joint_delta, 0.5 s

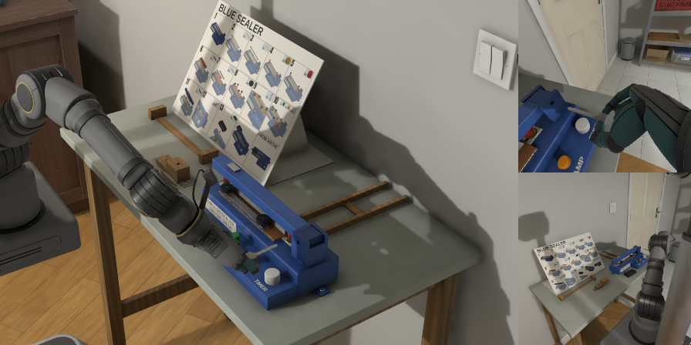R joints 67 38 -12 72 51 43 4, 327 -540 100, 68 20 -71, 2 -97 -25, 6, tips 15 25 90, 15 50 92, 5 38 52. Torso joints 417. Base. Camera -274 -1526 1018, 45 71 -54, 85 -53 0

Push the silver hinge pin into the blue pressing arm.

R472537508465509473538494t501507497i502492496m500500500 B500500500
